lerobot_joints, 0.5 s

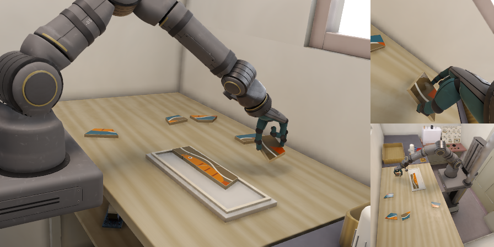R joints -14 42 -34 94 -102 -17 122, 618 -100 78, 11 2 -99, 96 -25 10, 35, tips 13 5 105, 13 68 105, 5 37 53. Torso joints 520. Base. Camera -75 -749 431, 52 79 -33, 85 -52 8
{"j1.pos": -14.4, "j2.pos": 42.1, "j3.pos": -33.9, "j4.pos": 94.1, "j5.pos": -102.4, "j6.pos": -16.6, "j7.pos": 121.8, "grip.pos": 43, "thumb_x.pos": 13.1, "thumb_y.pos": 5.3, "thumb_z.pos": 104.6, "index_x.pos": 12.6, "index_y.pos": 68.1, "index_z.pos": 105.3, "middle_x.pos": 5.4, "middle_y.pos": 37.5, "middle_z.pos": 52.9, "t1.pos": 519.9, "forward.pos": 0.0, "left.pos": 0.0, "turn_left.pos": 0.0}

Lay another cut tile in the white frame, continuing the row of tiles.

{"j1.pos": -27.2, "j2.pos": 30.8, "j3.pos": -35.0, "j4.pos": 115.2, "j5.pos": -71.2, "j6.pos": 17.0, "j7.pos": 130.5, "grip.pos": 24, "thumb_x.pos": 13.8, "thumb_y.pos": 19.6, "thumb_z.pos": 103.7, "index_x.pos": 13.8, "index_y.pos": 54.6, "index_z.pos": 103.5, "middle_x.pos": 5.5, "middle_y.pos": 37.5, "middle_z.pos": 52.9, "t1.pos": 521.0, "forward.pos": 0.2, "left.pos": -0.2, "turn_left.pos": 0.0}
